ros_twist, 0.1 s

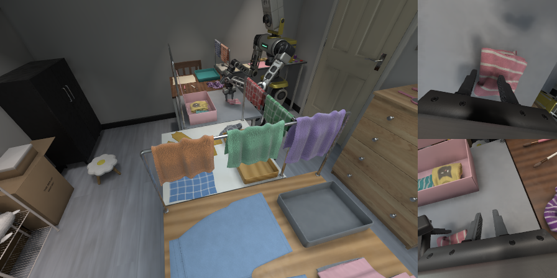R 443 -142 929, 64 0 -77, -1 -100 0, 24. L 411 23 827, -8 -14 -99, -99 -8 9, 46. Base. Camera 860 1454 1583, -12 -76 -64, -98 20 -6

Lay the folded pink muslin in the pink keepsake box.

right_twist: {linear: {x: 0.000, y: 0.000, z: 0.000}, angular: {x: 0.00, y: 0.00, z: 0.00}}
right_gripper: {position: 0.024}
left_twist: {linear: {x: -0.002, y: -0.011, z: -0.053}, angular: {x: 0.00, y: 0.00, z: 0.00}}
left_gripper: {position: 0.046}
cmd_vel: {linear: {x: 0.000, y: 0.000}, angular: {z: 0.00}}
